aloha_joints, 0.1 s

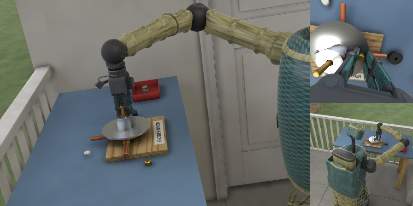R joints 108 29 83 99 106 89 -119, 729 -10 84, 0 1 -100, 14 -99 -1, 23. Torso joints 438. Base. Camera 163 1272 702, 30 -87 -39, -95 -27 -15
[1.888, 0.511, 1.447, 1.723, 1.849, 1.557, -2.084, 0.20, 0.438, 0.000, 0.000, 0.000]

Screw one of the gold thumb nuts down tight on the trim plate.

[1.888, 0.512, 1.447, 1.723, 1.849, 1.556, -2.086, 0.00, 0.438, 0.000, 0.000, 0.000]
